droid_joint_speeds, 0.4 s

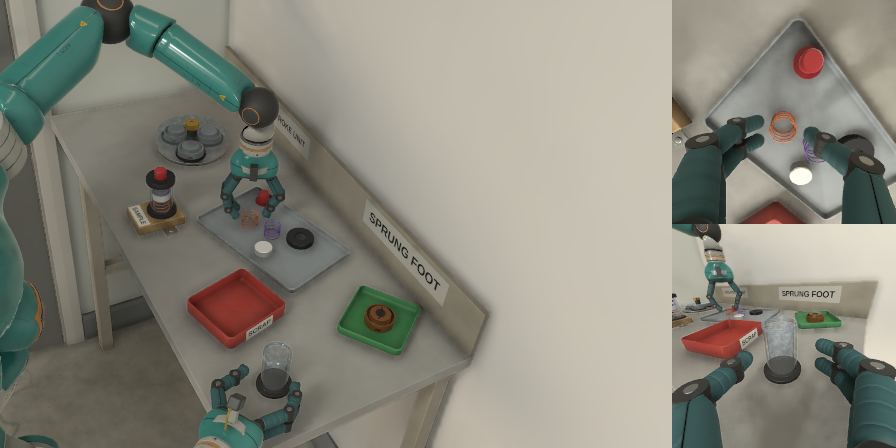R joints 55 68 -54 122 137 8 13, 501 -50 49, 54 83 -13, 84 -54 0, 68, tips 0 -43 146, 12 42 147, -12 42 147. L joints 131 87 -118 98 -74 68 22, 512 381 42, 0 1 -100, 99 -13 -1, 43, tips 0 31 146, 12 -30 147, -12 -30 147. Torso joints 381. Base. Camera 380 -722 942, 21 74 -63, 98 -17 13

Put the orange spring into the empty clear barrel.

[0.21, -0.19, -0.19, -0.15, 0.18, 0.09, -0.20, 0.57, 0.000, 0.015, 0.000, 0.000, -0.015, 0.000, 0.000, -0.015, 0.000, 0.06, -0.03, -0.12, 0.00, 0.02, -0.07, -0.01, 0.78, 0.000, -0.015, 0.000, 0.000, 0.015, 0.000, 0.000, 0.015, 0.000, -0.004, 0.000, 0.000, 0.000]
